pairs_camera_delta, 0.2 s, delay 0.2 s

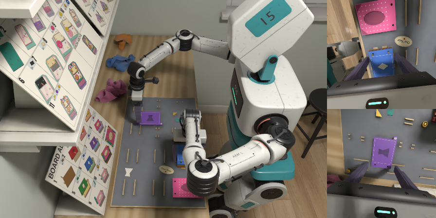R -118 16 1394, 0 70 71, -2 71 -70, 98. L 104 213 1230, -1 71 71, -100 -1 0, 98. Base. Camera 1863, 1 -70 -71

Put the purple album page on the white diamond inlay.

R: position x=+0 y=+22 z=+21 rotation rx=+0.4 ry=-0.2 rz=+0.2 | L: position x=-14 y=-16 z=-34 rotation rx=+0.1 ry=-4.6 rz=-4.6 grip=-40 | base forward=+0 left=+0 turn_left=+0.0
